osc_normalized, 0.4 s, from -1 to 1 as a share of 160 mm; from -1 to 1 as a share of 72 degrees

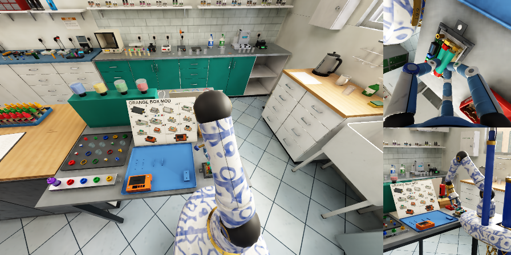R 371 -8 54, -47 -12 -87, 88 -7 -47, 8, tips 0 -22 147, 6 4 146, -6 4 146. Base. Camera 19 144 718, 68 -6 -73, -9 -100 0

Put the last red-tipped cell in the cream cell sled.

[0.009, 0.004, -0.016, 0.000, 0.000, 0.007, 1.00, 0.000, 0.000, 0.000, 0.000, 0.000, 0.000, 0.000, 0.000, 0.000, 0.000, 0.000, 0.000]
